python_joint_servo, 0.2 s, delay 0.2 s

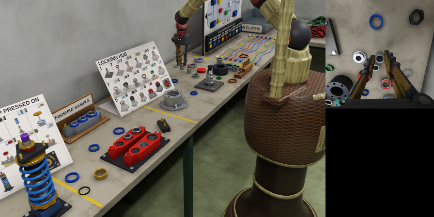R joints 4 50 17 62 1 51 71, 778 -52 92, 0 1 -100, 97 25 1, 26. Torso joints 258. Base. Camera -621 1229 799, 69 -54 -48, -64 -77 -5
arm.servo_j([0.075, 0.879, 0.289, 1.080, 0.015, 0.884, 1.233])
arm.gripper.move(0.026)
torso.move(0.258)
base.move(0.000, 0.000, 0.000)

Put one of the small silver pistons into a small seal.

arm.servo_j([0.075, 0.873, 0.285, 1.081, 0.015, 0.897, 1.233])
arm.gripper.move(0.019)
